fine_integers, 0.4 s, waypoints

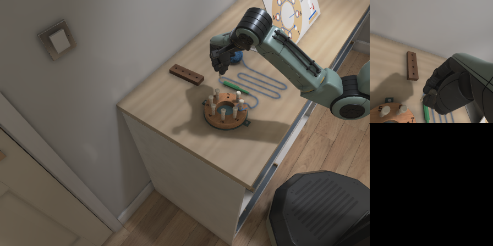R 557 253 948, 5 -2 -100, 97 -25 5, 0, tips 20 45 148, 30 64 149, 8 64 150, -13 52 67. Base. Camera 34 712 1539, 54 -30 -79, -58 -81 -9
55728,25337,94778,24551,18925,408,45,2017,4474,14845,3037,6426,14909,827,6431,15026,-1347,5168,6733,0,0,0

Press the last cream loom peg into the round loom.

51616,24957,90170,25851,16908,180,0,1937,5590,14467,2934,6026,14776,769,5772,14712,-1345,5161,6725,0,0,-1
